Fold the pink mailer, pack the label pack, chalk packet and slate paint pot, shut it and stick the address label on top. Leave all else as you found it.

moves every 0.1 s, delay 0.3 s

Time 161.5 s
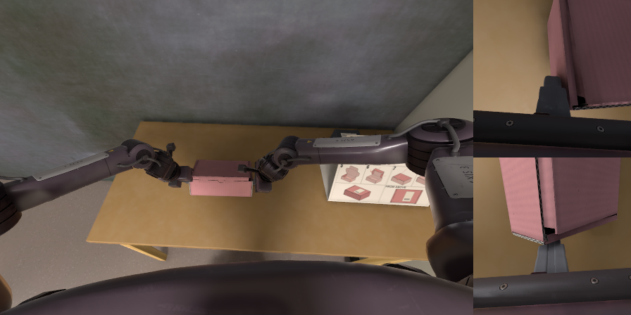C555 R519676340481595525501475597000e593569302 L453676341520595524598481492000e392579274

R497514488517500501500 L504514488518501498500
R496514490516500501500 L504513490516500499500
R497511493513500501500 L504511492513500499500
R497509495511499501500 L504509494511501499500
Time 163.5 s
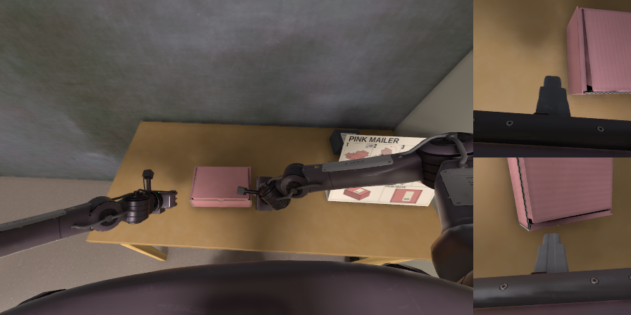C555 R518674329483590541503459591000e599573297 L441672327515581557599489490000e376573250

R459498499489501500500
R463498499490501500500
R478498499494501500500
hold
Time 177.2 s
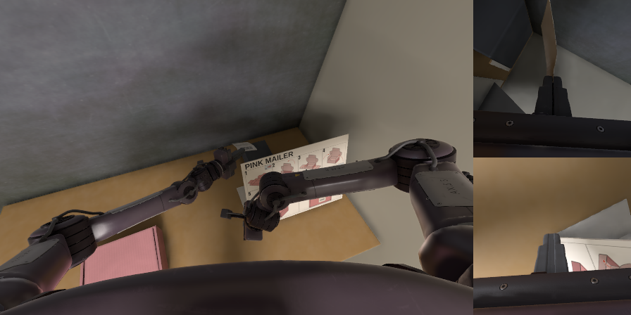C555 R509672298484597517502483599000e591580299 L506655365567520571487409539000e412605268

L474498464
L480501459e479489478
L483503458e481489479
L483503458e483489478
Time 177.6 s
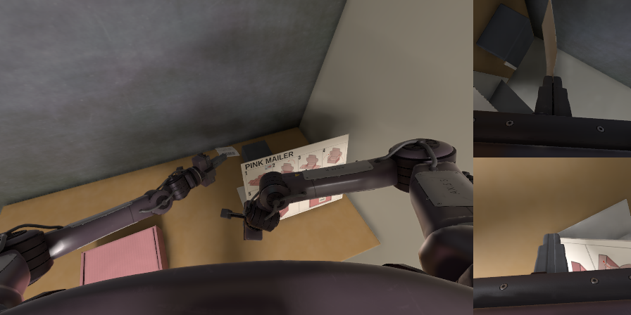C555 R509673298484597517502483599000e591580299 L488653355567520571487409539000e397600258

L483503458501499500500e485488478
L483503457
L483503457
L483502458500500499500
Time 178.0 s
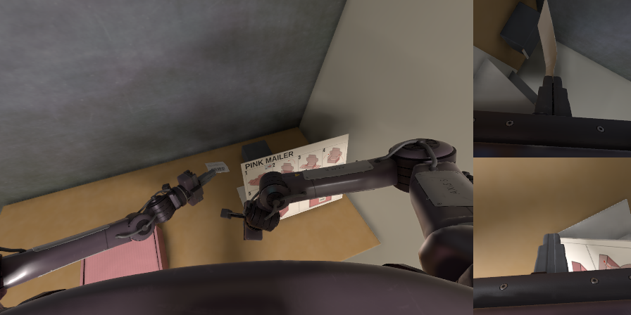C555 R509672298484597517502483599000e591580299 L480654338567520571487409539000e387594247

L483502458
L483503458500499500500
L483503457
L484502460
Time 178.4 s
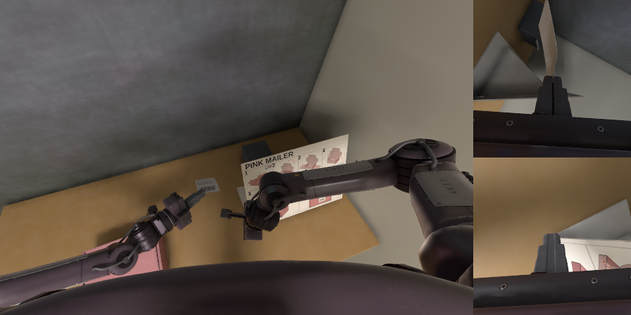C555 R509673298484597517502483599000e591580299 L472656319567520572486409538000e381588238

L491501476
hold
L501500500
hold
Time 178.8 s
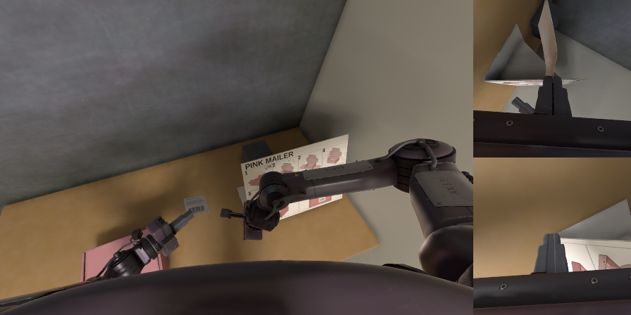C555 R509673298484597517502483599000e591580299 L465657303566520573486409538000e378582230

hold
hold
L502500498
hold
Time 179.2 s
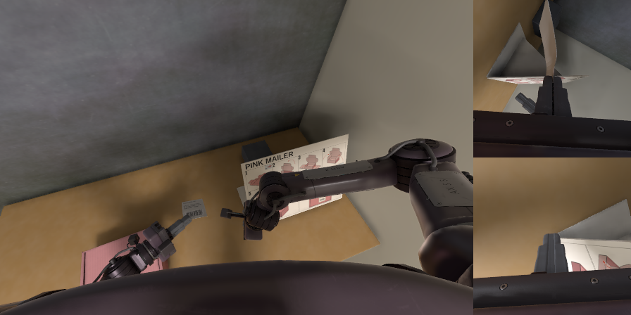C555 R509673298484597517502483599000e591580299 L463657299566520573486409538000e377581230

hold
hold
B499503500
B497510500
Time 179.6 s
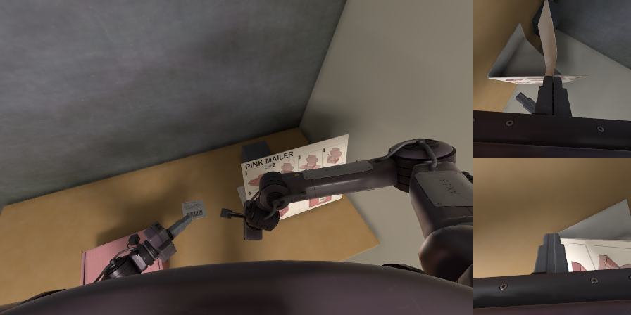C555 R509673298484597517502483599000e591580299 L463658299566520573485409538000e378582230

B494522500
B490533500
B487542499
B486548499
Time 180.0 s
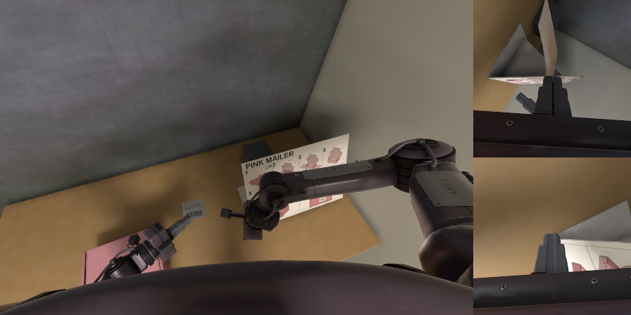C555 R509673298484597517502483599000e589580299 L463658299566520573486409538000e376582229

B485552500
B484553500
B485552500
B486548499
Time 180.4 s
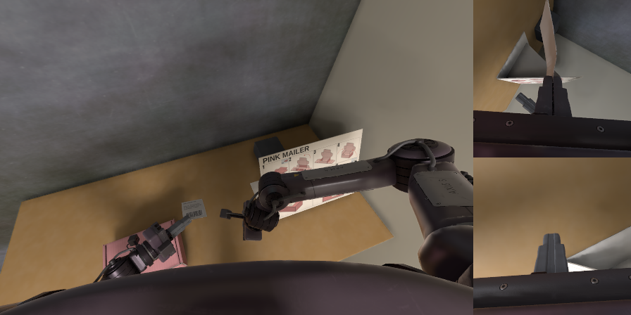C555 R508673298484597517502483599000e590580299 L463658298566520573486409538000e377582229

B488542499
B490534500
B493523500
B496512500
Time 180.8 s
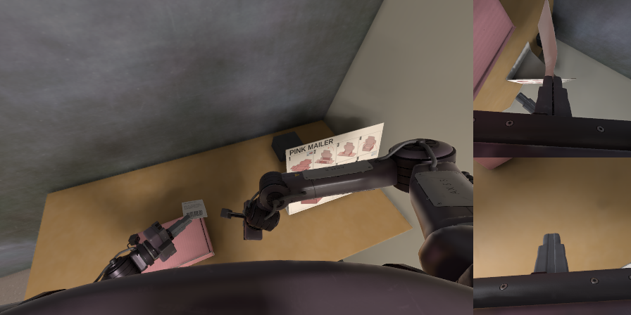C555 R509673298485597517502483599000e592580300 L464658299566520573485409538000e378582230

hold
hold
hold
hold
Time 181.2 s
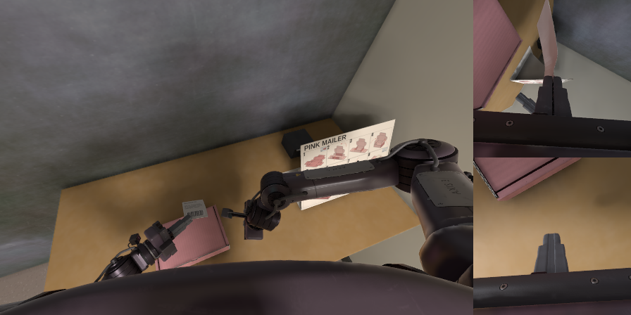C555 R510673299485597517503483599000e593579300 L465658299566519573485409538000e380582230

R497499498
hold
hold
hold
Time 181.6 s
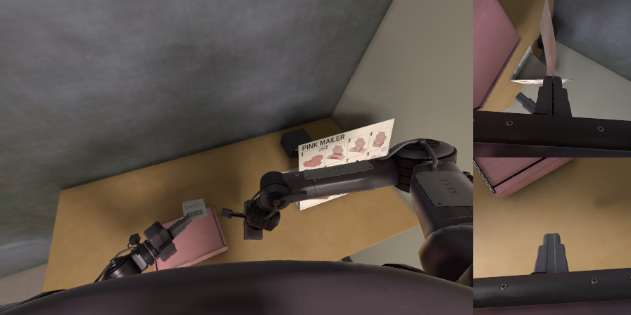C555 R509673298484597517503483599000e590580299 L463657299566520572486409538000e377582229

hold
R483495502500494500500 L497501480500499500500
R463491505500489500500 L492503461500498501500
R456489505501487500500 L489505455500497501500
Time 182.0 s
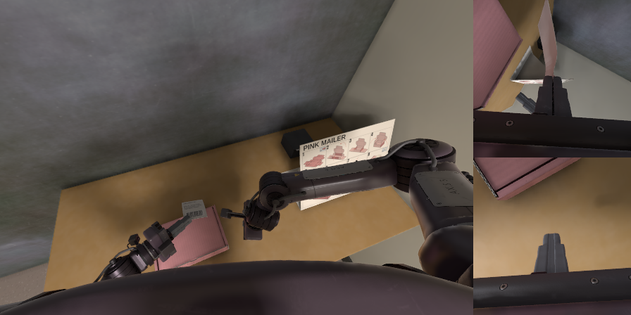C555 R509673298484597517502483599000e591580299 L463658299566520573485409538000e378582230

R456490505501487500500 L490508459500497500500
R457490506500487500500 L495514473
R459490506500487500500 L501519487
R459492504500488500500 L504522493
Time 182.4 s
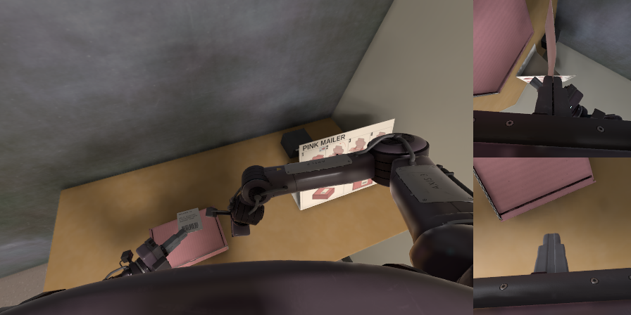C555 R496670300482597515489483598000e579580304 L460659286564521574485409538000e377580225

R459496501500491501500 L504522493
R459501496500495501500 L503521493
R460508491 L503519493
R467517489 L503511495
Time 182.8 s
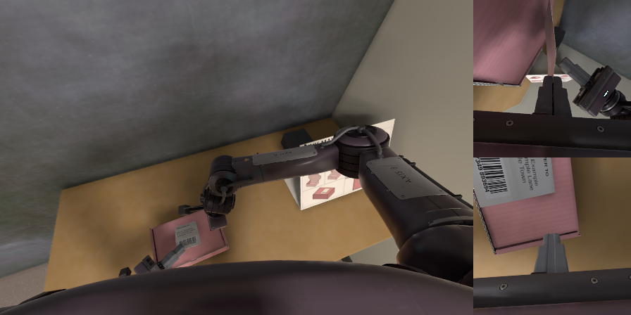C555 R477666303480597511470483594000e562579308 L459667278563520575485409538000e380586223

R477524490
R486524493 L501499500500500501500
R491520496
R496517497
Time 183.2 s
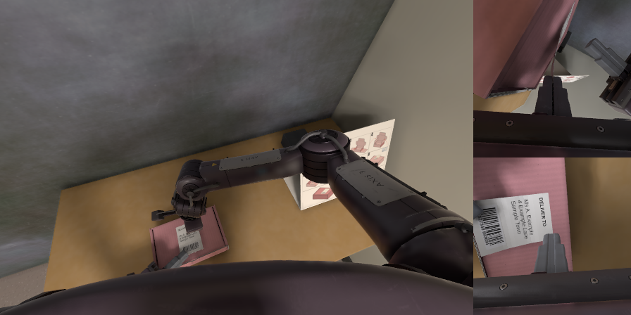C555 R460670300479597510466483593000e545582306 L461675275563520575484409538000e385592221

R500513499
R502507499
hold
hold
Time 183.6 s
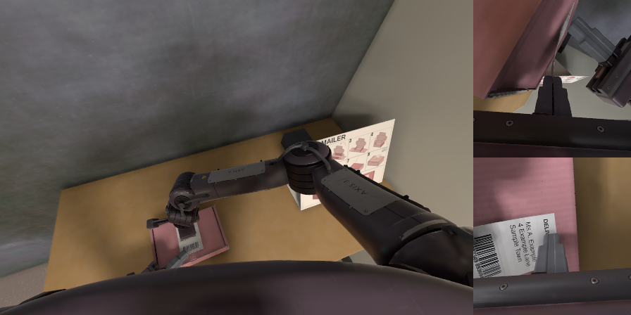C555 R455680298479597510466483593000e539586302 L460675276563521575485409538000e385592222

L501500499500500500510
L501500499500500500508
L501499499
hold
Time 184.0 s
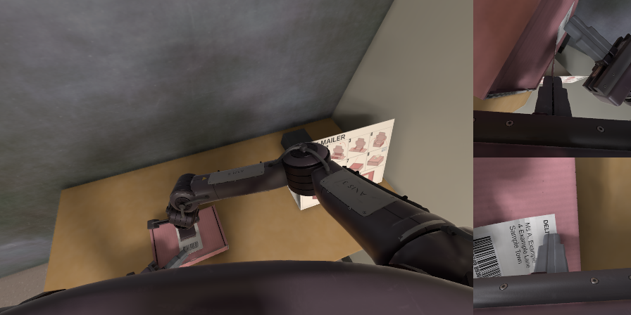C555 R454681298479597510466483592000e539586302 L460675276563521575485409538000e384592222

hold
hold
L501499499500500500506
hold
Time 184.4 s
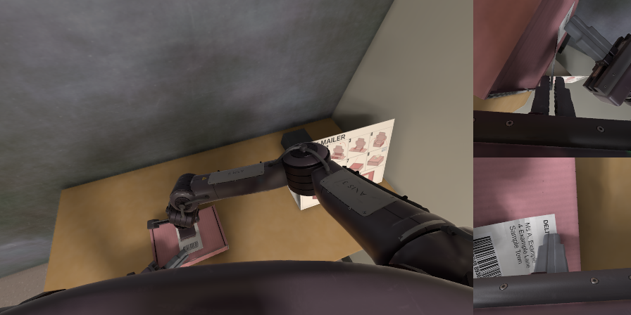C555 R454681298479597510466483592000e539586302 L460675276563521575485409538006e384592222

hold
hold
L496498495
L489496487
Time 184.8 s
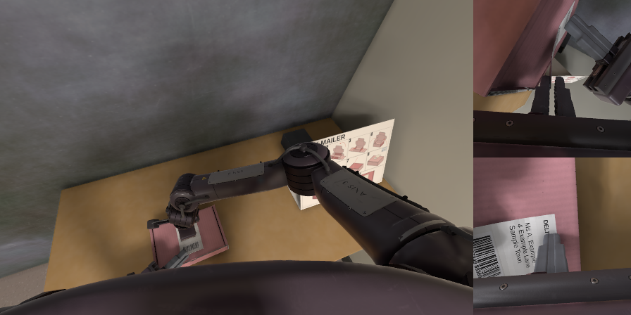C555 R454681298479597510466483592000e539586302 L460675276563521575485409538010e384592222

L485494481
L484493479
R501501499 L483490478500500500513
R501493499 L482484477
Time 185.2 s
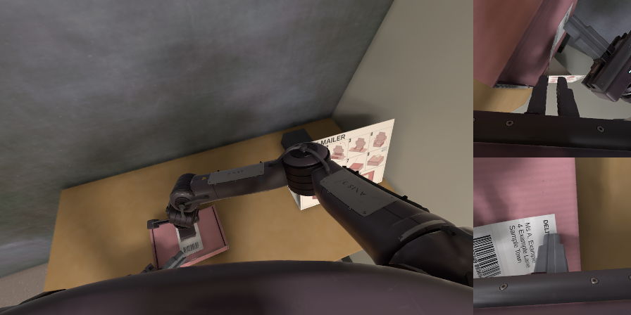C555 R454681298479597510466483592000e538586302 L458674273563521575485409538012e383590221

R505489491 L481479476500500500525
R511491476 L481478475
R513496471 L482478474501500500538
R509502481 L482478474
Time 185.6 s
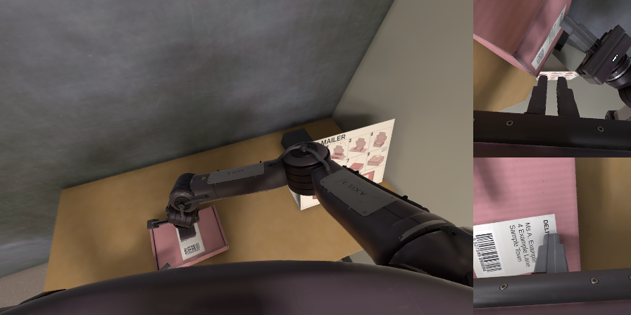C555 R455679298479597510466483593000e539586302 L450669264563521575485409538012e380584218

R504507492 L485483481
R501512498 L493492492
R500511500
L502500500
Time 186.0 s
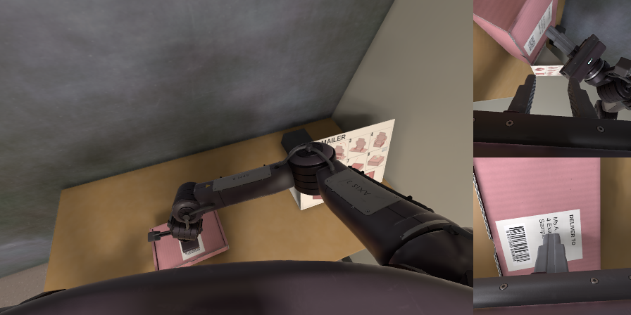C555 R458678289479597510466483592000e542587303 L441660253563521575485409538049e376575217

R501500500
R501492500
R504488492
R510490478
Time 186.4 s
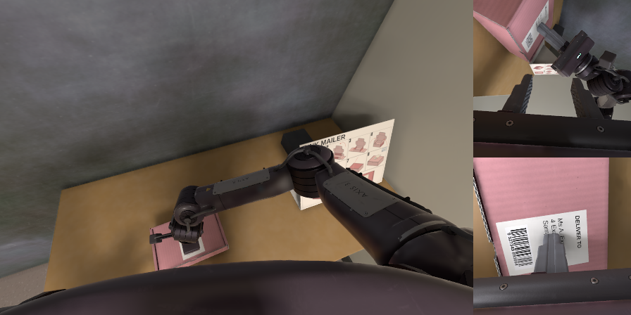C555 R458681289479597510466483593000e541588302 L439658251563521575485409538050e376573217

R511497475
R508503483
R504508492
R501512497
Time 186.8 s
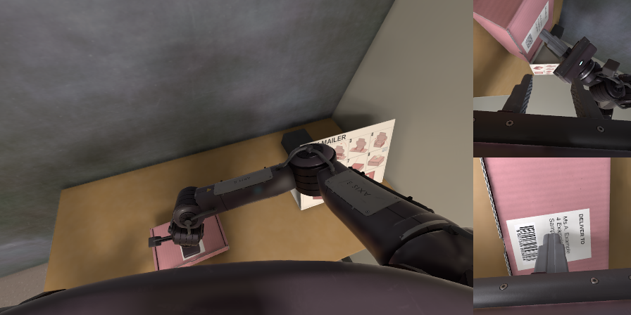C555 R460677284479597510466483593000e543588302 L439658250563521575485409538050e376573217

R501511499
R501505500
hold
hold
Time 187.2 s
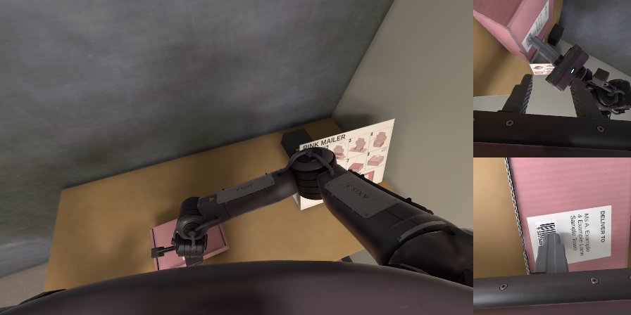C555 R462680280479597510466483593000e543590301 L439658251563521575485409538050e376573217

hold
hold
hold
hold
hold
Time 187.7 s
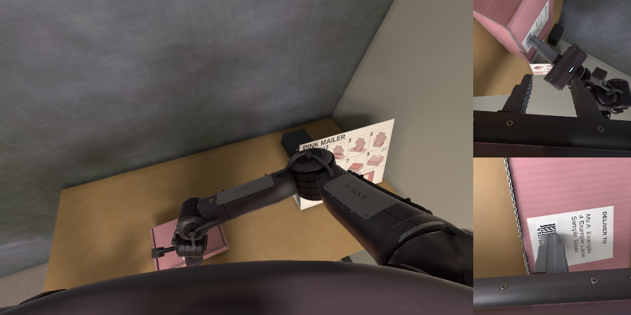C555 R462681280479597510466483593000e543590301 L439658251563521575485409538050e376573217

R501493500
R502482500e502497502
R507471501e507493506
R515466503500500500516e513489509
R525470507
R532478510500500500530 L501500499
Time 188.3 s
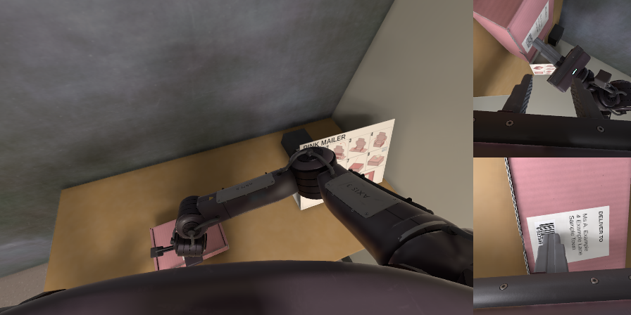C555 R462678280479597510466483593000e544589302 L439658251563521575485409538050e376573217

R536484512
R537486513500500500540
R537486513500500500534
R537486512500500500534
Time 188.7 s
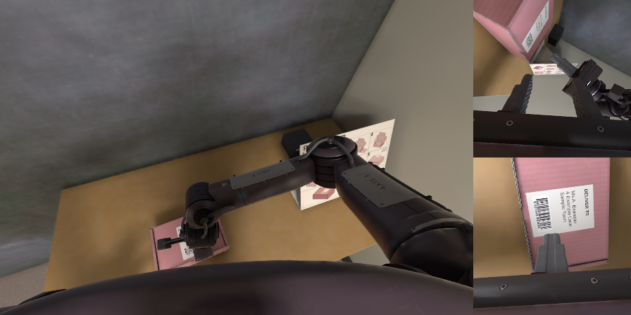C555 R472665283479597510466483593000e554584306 L439658251563521575485409538050e376573217

R537487512
R534488511
R521492506
hold
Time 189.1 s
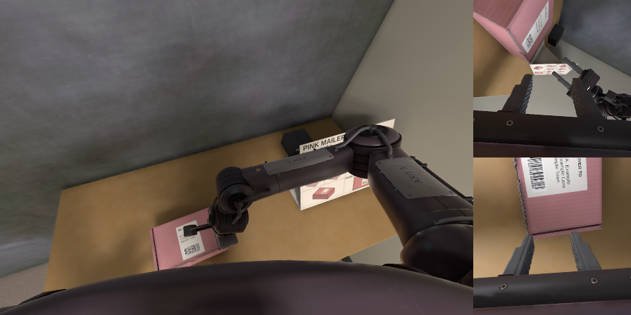C555 R488659289479597510466483593055e572578307 L439658251563521575485409538050e376573217

hold
R500500499
hold
L502499499
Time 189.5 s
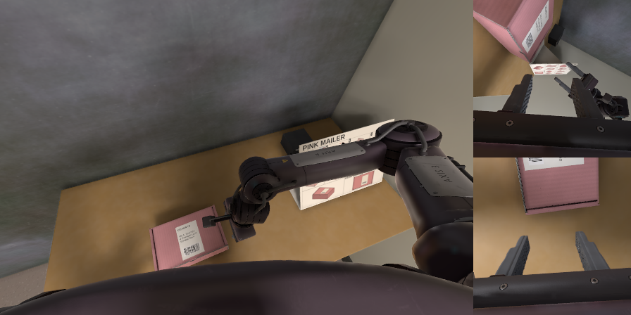C555 R497655293478597510466483593060e581574306 L438658251563521575485409538050e375573217

hold
hold
hold
hold
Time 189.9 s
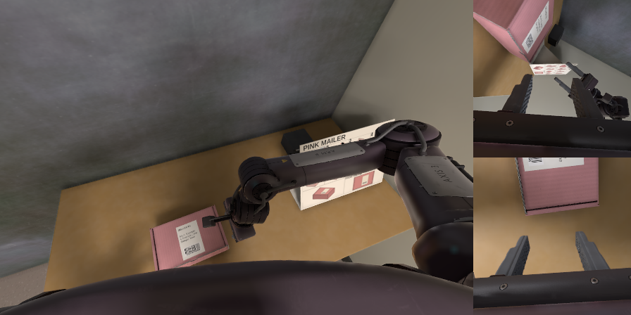C555 R497655293479597510466483593060e582574306 L439658251563521575485409538050e376573217

hold
hold
hold
hold
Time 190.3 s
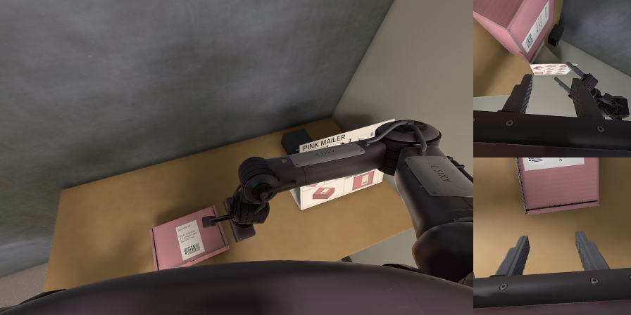C555 R497655293479597510466483593060e582574306 L439658251563521575485409538050e376573217

hold
hold
hold
hold
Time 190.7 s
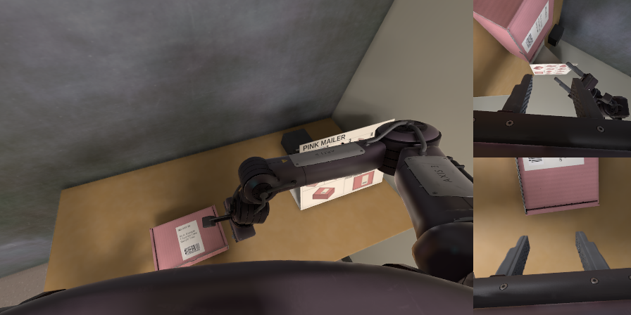C555 R497655293479597510466483593060e582574306 L439658251563521575485409538050e376573217

hold
hold
hold
hold
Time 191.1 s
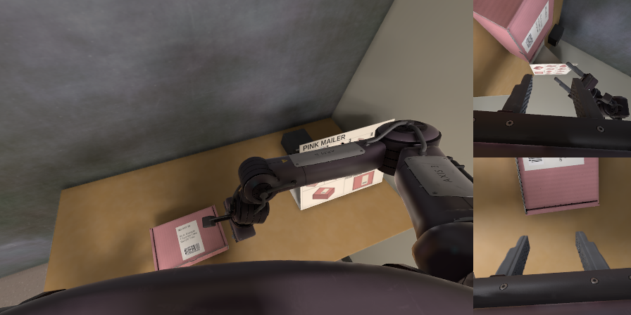C555 R497655293479597510466483593060e582574306 L439658251563521575485409538050e376573217

done
